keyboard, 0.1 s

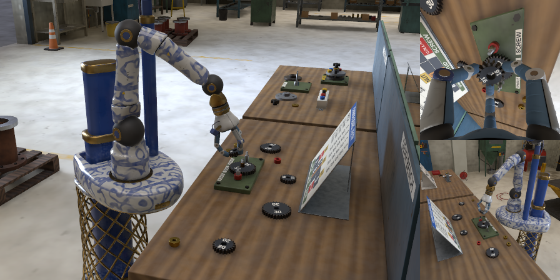R 99 663 1572, 34 94 -3, -49 21 85, 44, tips 0 -29 145, 29 16 146, -24 14 145. Base. Camera 1648, 0 37 93, 100 -1 0

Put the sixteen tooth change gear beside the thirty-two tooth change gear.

> d11 f3 w25 q3 j6 x15
